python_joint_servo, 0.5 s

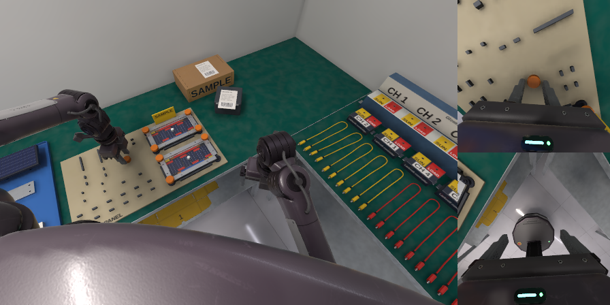R joints 0 0 -32 114 0 -114 32, 374 -33 142, 0 0 -100, 0 -100 0, 110. L joints 59 70 -89 74 -60 -2 17, 425 504 36, 0 0 -100, 97 25 0, 37. Torso joints 824. Camera 122 18 720, 51 11 -85, 21 -98 0
right.servo_j([-0.004, 0.002, -0.562, 1.993, -0.003, -1.988, 0.565])
right.gripper.move(0.110)
left.servo_j([1.035, 1.225, -1.552, 1.285, -1.053, -0.041, 0.301])
left.gripper.move(0.037)
torso.move(0.824)

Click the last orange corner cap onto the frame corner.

left.servo_j([1.018, 1.204, -1.555, 1.257, -1.033, -0.036, 0.295])
left.gripper.move(0.023)
